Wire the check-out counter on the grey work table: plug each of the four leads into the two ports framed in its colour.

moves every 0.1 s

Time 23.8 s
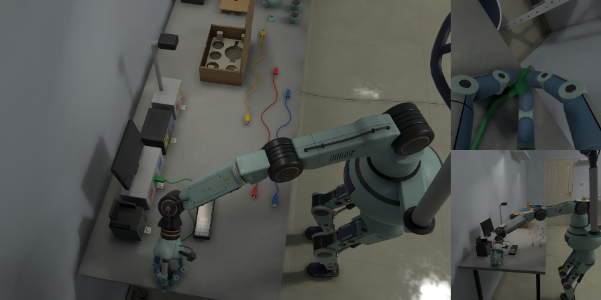C558 R455834331489567427409463480015t500482646i507504647m484510647e541762398

Rt500503499i496497497m505497498
Rt500504498i496497496m507496497
Rt500504499
Rt500504498i496498497m506496497
Rt500505499i495498498m507495497
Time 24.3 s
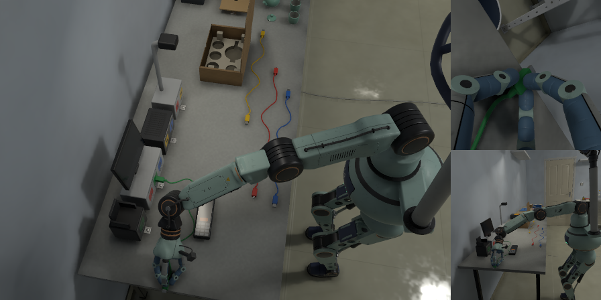C558 R455833331489567426409463480010t500483646i505503645m486509646e541762398

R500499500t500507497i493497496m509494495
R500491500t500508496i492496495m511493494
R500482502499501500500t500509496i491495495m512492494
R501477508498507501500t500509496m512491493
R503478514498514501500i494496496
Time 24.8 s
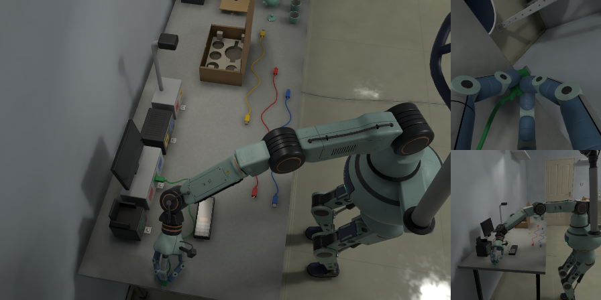C558 R455827332486566426409462484005t500484646i500501643m487509646e541750399

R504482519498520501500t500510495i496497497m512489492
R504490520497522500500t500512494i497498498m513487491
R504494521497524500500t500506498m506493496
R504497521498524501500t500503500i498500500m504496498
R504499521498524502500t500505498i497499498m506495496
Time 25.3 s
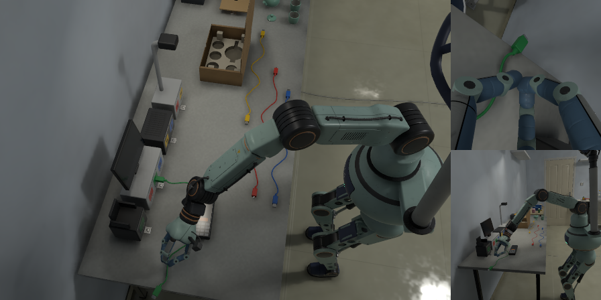C558 R456821344452561437413461529002t500487645i499498642m491507645e546724401

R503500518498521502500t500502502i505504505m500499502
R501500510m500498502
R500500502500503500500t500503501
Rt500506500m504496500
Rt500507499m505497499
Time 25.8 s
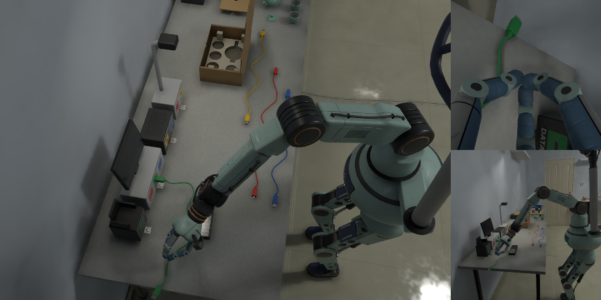C558 R457821348443560444418460541002t500489647i503502646m490506647e548719401

R500500500t500505499i502501500m504498499
R499501497500498500500t500488499i515508500m491505499
R497502492501495499500t500486499i515508500m489506499
R496504486502490498500i513507500
R495505483503485498500
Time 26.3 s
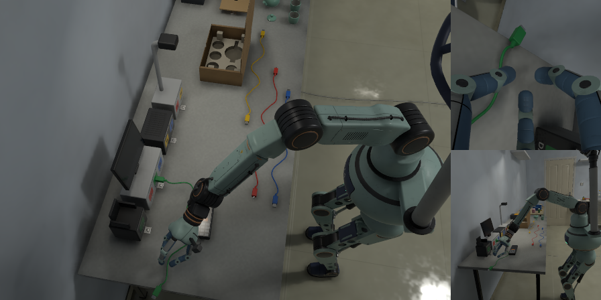C558 R456822344450562439413461531027t500478647i518511647m482510647e547722400

R494505482504482497500
R493505482504482497500
R495506484503486498500
R496506486502491499500
R497504490501496500500
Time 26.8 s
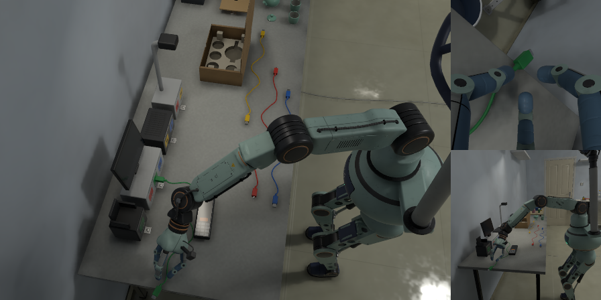C558 R453825335468567433407463506029t500477647i519512647m480511647e543735398

hold
R500500499500500500500
hold
hold
R498504497
R496509491500501500500
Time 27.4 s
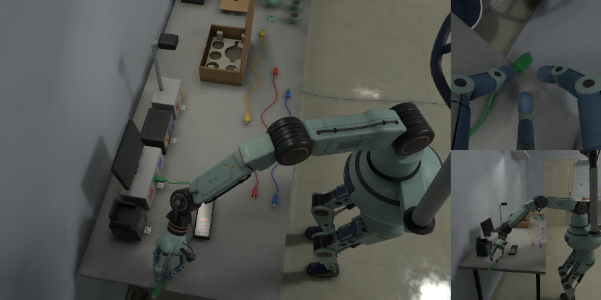C558 R453826334469567433407463506029t500477647i519512647m480511647e543738397

R494514486500502500500
R492515483500502500500
R492515484500502500500
R494512488t500502500i499499500m501500500
R496507494t500505500i496497500m505498500
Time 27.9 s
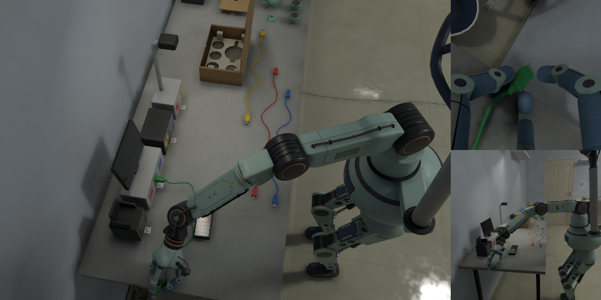C558 R449833326467567434407463509029t500477647i519512647m481511647e542750393

R498503497t500505500
Rt500505500i496497500m503497500
Rt500505500i495497500m503497500
Rt500501500m499499500
Ri495498500
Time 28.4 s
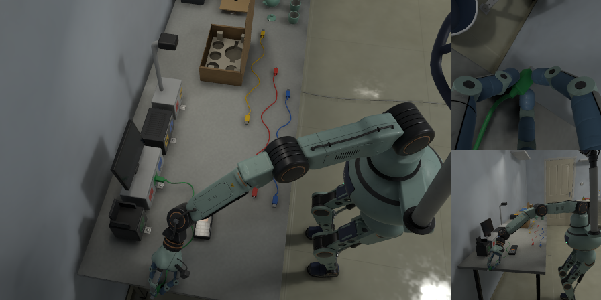C558 R449834325467567434408463509017t500483647i514508647m486510647e542752392

Ri495497500
Ri495497500
Ri495497499
Ri495497499
Rt500503499i498499499m501498500
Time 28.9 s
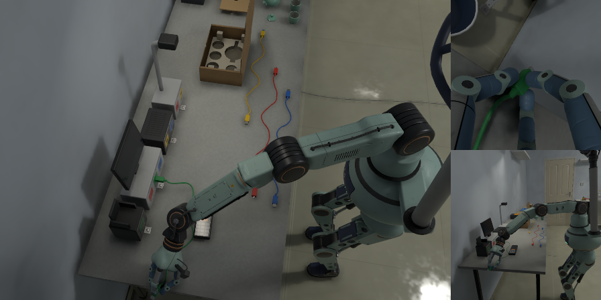C558 R449834325467567434408463509013t500482647i507504646m485510646e542752392

Rt500506498i495497497m505496498
Rt500509496i492495494m509493495
Rt500509496i491495494m510492494
hold
Ri494497496
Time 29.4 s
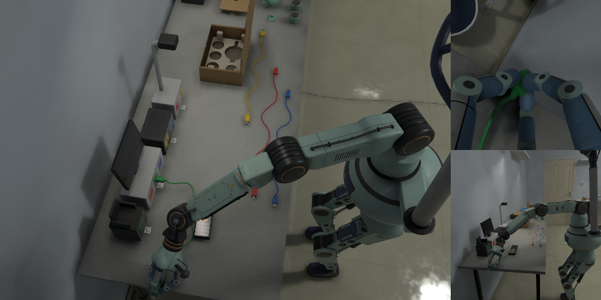C558 R449834325467567434408463509008t500485646i504502644m487510646e542752392

hold
R500493500t500513494i489494493m515489491
R500483501t500515492i487493491m517488489
R503472507
R508464517
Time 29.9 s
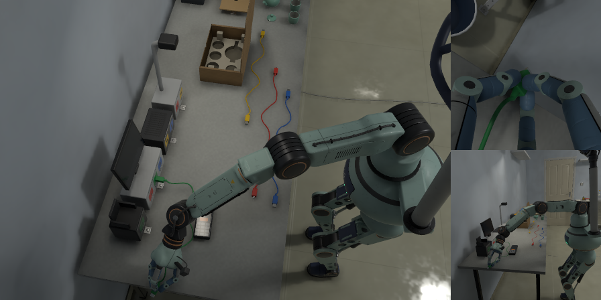C558 R449827326466567434408463509007t500485646i503502644m487510646e543745393

R514466531i488493492m517487489
R518474544
R517485546499503500500
R512495541498510501500
R508500534498517502500
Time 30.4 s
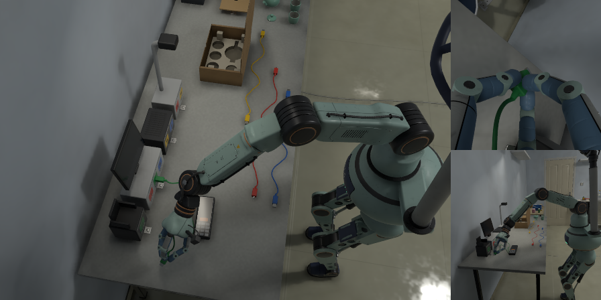C558 R456816345463566434408462514007t500486646i503502644m487510646e547720404

R505503525497521502500
R503504520497524502500
R502505517497524502500
R502505517498525503500i488494492m517486488
R500504516498524504500
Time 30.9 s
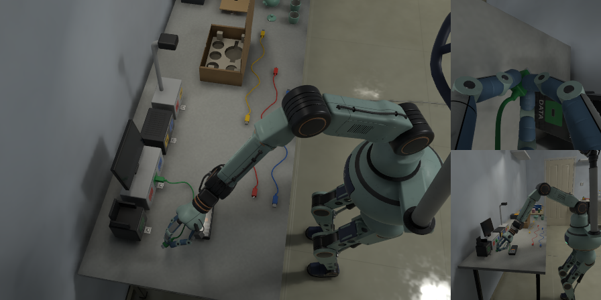C558 R458817358437560452424461551007t500486646i503502644m487510646e551712403

R498505516498525504500
R497506516498526504500
R495506516499526505500
R492505515500526505500i489495493
R489505513500525505500
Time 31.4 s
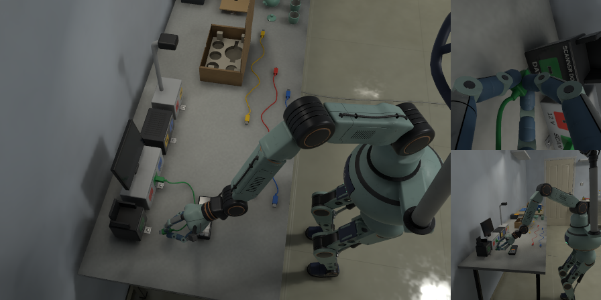C558 R455820369416553488462458582007t500486646i503502644m487510646e551714395

R486505510500524505500
R484504507500520504500
R483503504500513503500
R485502502500507502500t499514493m517485488
hold
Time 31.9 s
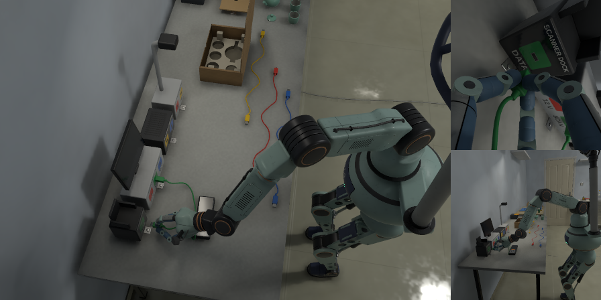C558 R448823373414549513489457590007t500486646i503502644m487510646e550724389

R498500500
hold
hold
R495501499501500502500
R492502498501499503500t499514492i490496494m517484487
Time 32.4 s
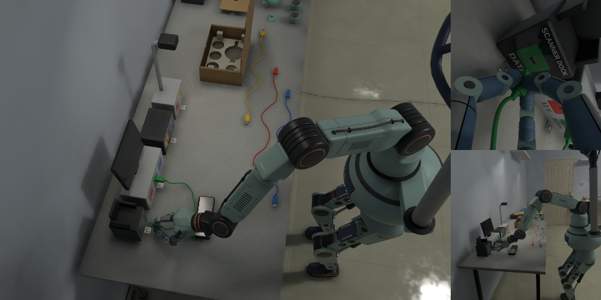C558 R446823373413547514491456589007t500485646i503502644m487509646e549725388

R491503499500498504500
R492500501500498503500
R494500501500499502500
R494500501
R495500501
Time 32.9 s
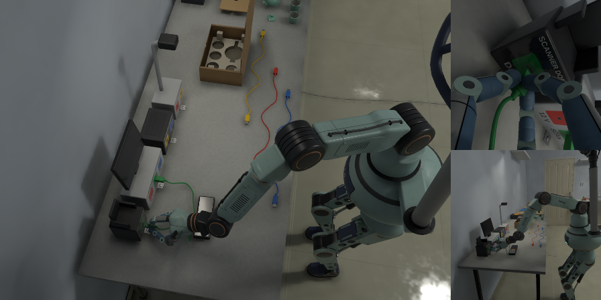C558 R442823373411543513491456589007t500485646i503502644m487509646e548729389

R495500501500499500500
R495500501
R494500502500499500500t499515492i492496495
R492501503500499500500
R492501503500499499500
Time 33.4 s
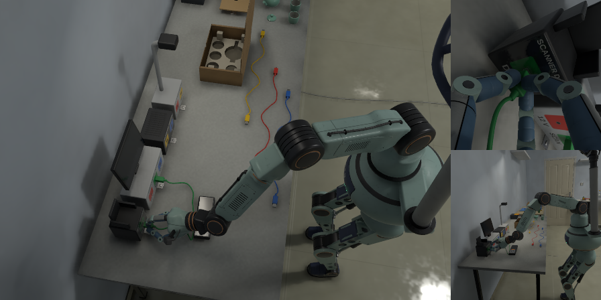C558 R440823373411544511489456589006t500485646i502501644m487508645e547730390

Rt499515492i493497496
R494501502
hold
Rt499515492i493498497
Rt499512494i495498498m514489491
R496501501t500504498i498499499m505496497
R499501501500500501500t500499500i501501500m499500500
Rt500497500i503502500m497501500
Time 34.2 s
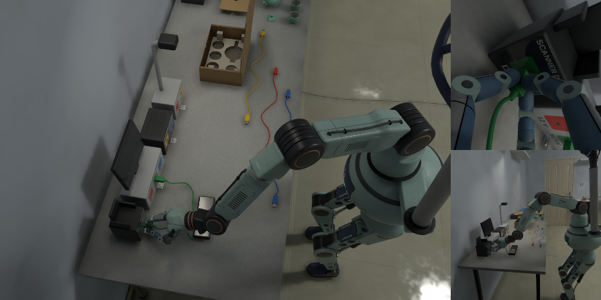C558 R440823374411545511488456589008t500483646i503501644m486509645e547729390

R499501501500500500500t500497500i504502500m497501500
R503501499500501498500i503502500m498501500
R508501498500503497500
R511501498500504496500i507504501m501499500
R510502498500503496500i509505502m501500500
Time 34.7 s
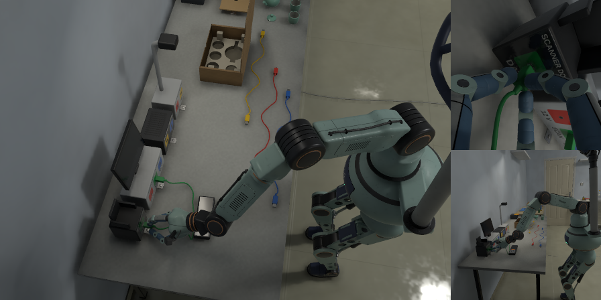C558 R443824373413548513490456589016t500480646i507504644m483510646e548728389

R507502498500502497500i509505503m500500501
Ri506504502
hold
hold
Ri501501500
Rt500504500i497498500m504498500
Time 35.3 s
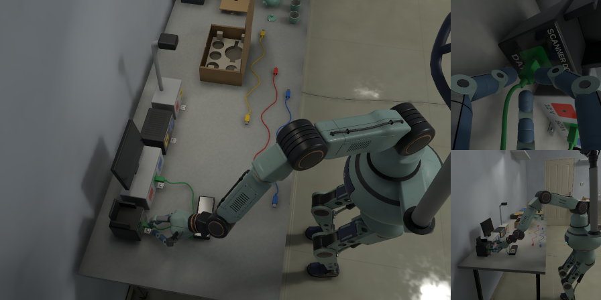C558 R445825373415550515490456589023t500480646i516510646m483510647e549727388

R499500500
Rm504497500
R499500500t500504500i496498500m504497500
Ri496498500m504497500
Rt500504500i496498500m505498500
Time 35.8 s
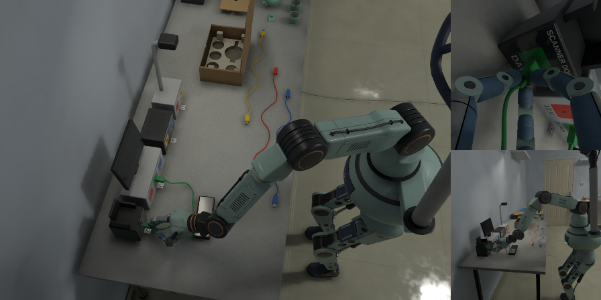C558 R444824373415550515490456589011t500486646i512507646m488506647e548727388

Rt500504500i496497500m501500500
Rt500504500i496497500
Rt500505500i496497500
Rt500502499i497498499m505497498
Rt500506497i492495495m510494495
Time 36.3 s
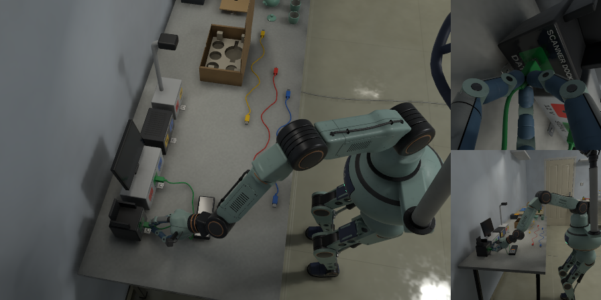C558 R444824373415550515490456589007t500489647i508505647m488507647e548727388

Rt500507496m511494495
Rt500507497
hold
hold
hold
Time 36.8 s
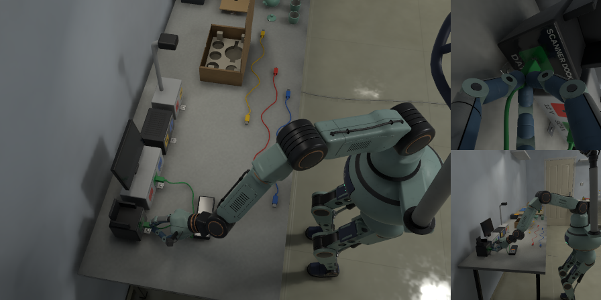C558 R445824373415550515490456589005t500490647i507504646m489506647e548727388

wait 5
R498499500
R496498501
R493498502
R491498502
R489498503500500501500
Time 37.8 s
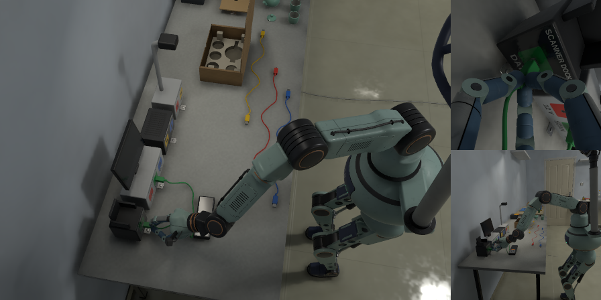C558 R444824373415551515490457589004t500489647i506504646m488505647e548727389

R488498503
R487498503
hold
hold
R491500502
hold
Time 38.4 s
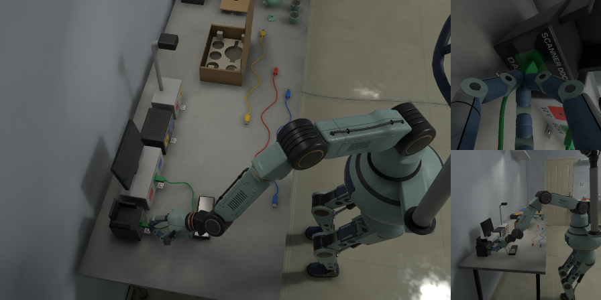C558 R443824373415551515489457589004t500488647i505502644m488504647e548727389

hold
R493500502t500506497i498499499m510498496
R496500502t500500498i504502500m504501497
R497500501t500494499i510506502m497505499
R500499501t500496500m498505500
R509495499t500489501i512508502m491508501
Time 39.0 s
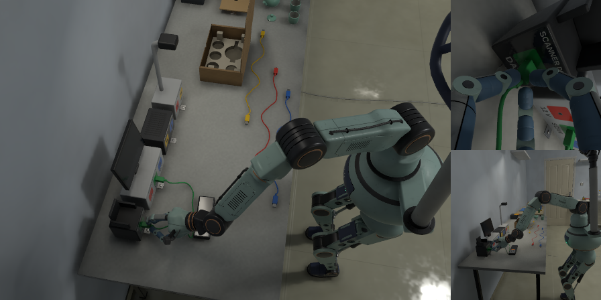C558 R443823374415550515490457590015t500484646i513507646m487508646e548727389

R519489497t500489501
R533484498500498500500t500491499m494503500
R544481502500495499500t500498499m498501500
R550482511500491499500t500502500
R550486520500488498500
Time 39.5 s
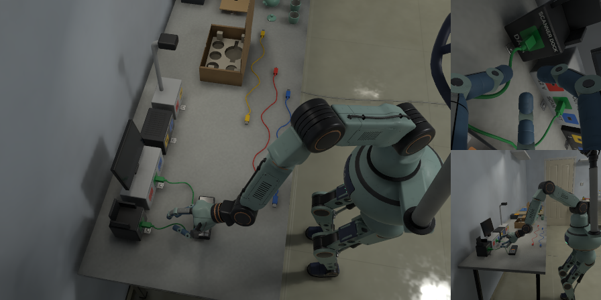C558 R462815375414550508483456588031t500475646i519512647m480512647e555710391

R546491531500486497500
R542494540500484497500t500501500
R538496546500483497500
R535498549500484497500
R533499550500484497500
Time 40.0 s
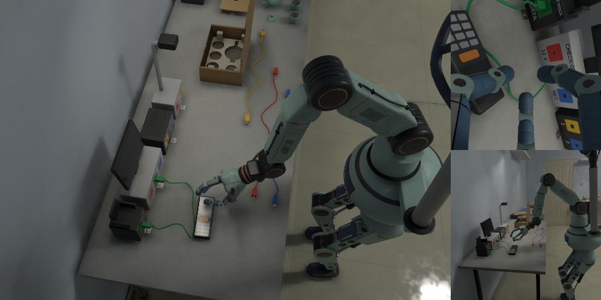C558 R486812398418555482454458578030t500477647i519512647m480512647e561695412

R533500551501483497500
R532500551501483497500
R532499551501483497500
R532499552501483497500
R531499551501484498500
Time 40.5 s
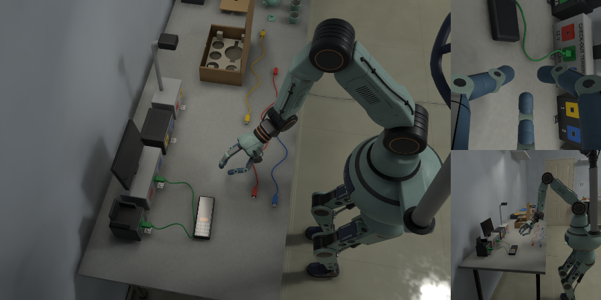C558 R503812424430559459431459560030t500477647i519512647m480512647e566691438

R531499551501483498500
R531500552501483497500
R531500553502483497500
R528501553502483498500
R524503555502483498500
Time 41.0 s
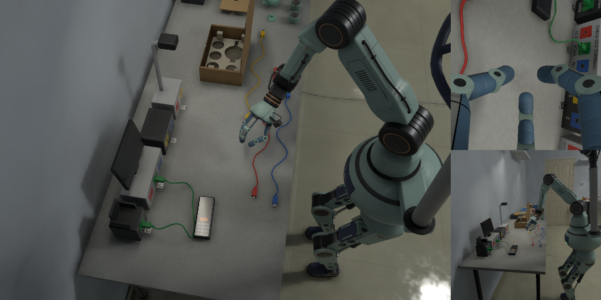C558 R519811448446562443416460537030t500477647i519512647m480512647e575692460

R520505557502483498500
R514507558503484498500
R509509559503484499500
R504511558502484499500
R501513559502485499500
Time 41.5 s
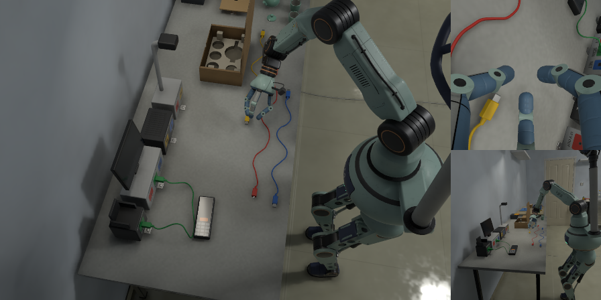C558 R526816482469565431408462505030t500477647i519512647m480512647e577705478

R499515555502488499500
R498517546502492499500
R497519525
R495518506501499500500
R496510498
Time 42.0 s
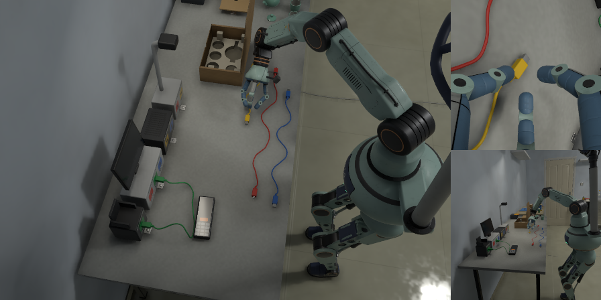C558 R525824497478567429407463495030t500477647i519512647m480512647e575723488

R498503498
hold
R500500500
R500501500
R498506498
R496512494500499501500
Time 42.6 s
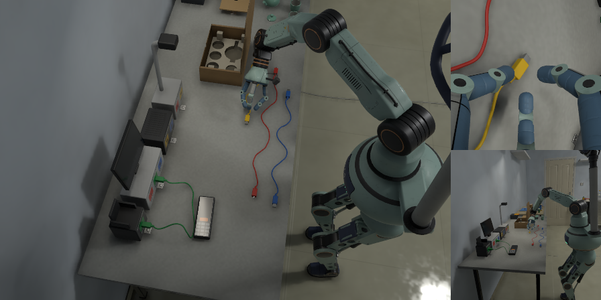C558 R525826496477567430407463495030t500477647i519512647m480512647e574724488

R495516490
R495517488500499500500
R495513489
R497508492t500505500i496497500m504497500
R499505495
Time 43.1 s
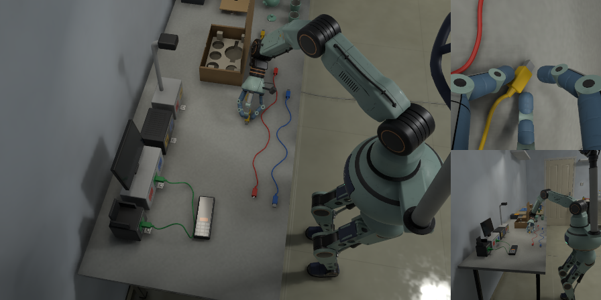C558 R522833491478567429407463493028t500478647i519511647m481511647e571728487

Rt500505500i496497500m505497500
R500501499t500505500i495497500m505497500
Rt500505500m505497500
Rt500499500i495497500m500500499
Ri495497500
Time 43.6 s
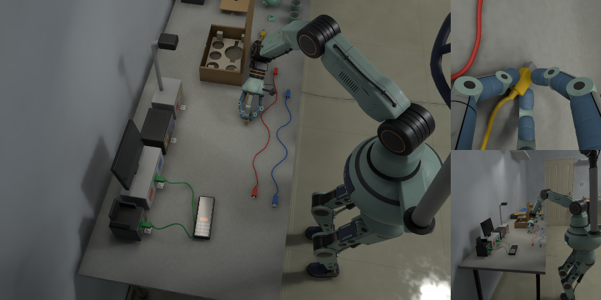C558 R522834490478567429407463493016t500484647i513507647m485510648e571728487

Ri495497500
Ri495497500
Ri495497500
Rt500501500i498499499
Rt500504498i495497496m505496497
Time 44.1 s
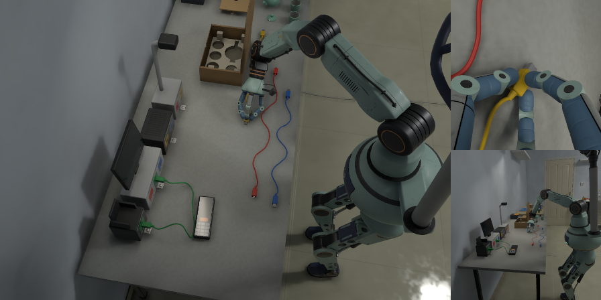C558 R522834490478567429407463493013t500482647i506504647m484510647e571728487

Rt500507497i493496495m508495496
Ri495497496
hold
hold
R501492493t500506497i494497497m508494496
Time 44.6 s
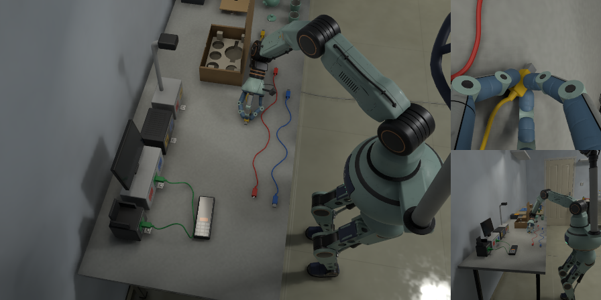C558 R522834490478567429407463493010t500484646i505503645m485509646e571728487

R503484485t500509496i491495495m511492494
R502480472i493496496m512491494
R501480460t500510496
R498484451
R496489446t500511495i493496496m513490492
